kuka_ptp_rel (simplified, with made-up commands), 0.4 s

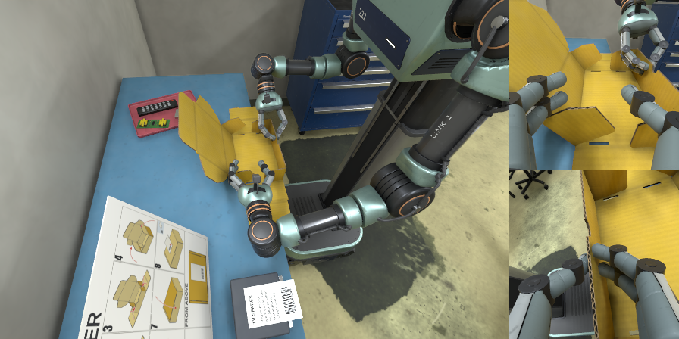R joints -16 -4 109 48 -98 15, 306 -41 56, -9 77 -63, 97 -8 -23, 0, tips 0 -7 144, 12 5 145, -12 10 146. L joints 4 12 73 93 -92 -15, 421 98 91, -1 -99 -15, -100 2 -3, 58, tips 0 38 145, 12 -37 146, -12 -37 147. Torso joints 783. Base. Camera 516 517 662, -15 -57 -81, -98 18 6

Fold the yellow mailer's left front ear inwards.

R: PTP_REL {A1 0.26, A2 -0.03, A3 -0.21, A4 -0.06, A5 -0.19, A6 -0.21}
R: GRIP(0.2)
L: PTP_REL {A1 -5.02, A2 0.59, A3 4.05, A4 0.89, A5 0.95, A6 -1.58}
L: GRIP(58.3)
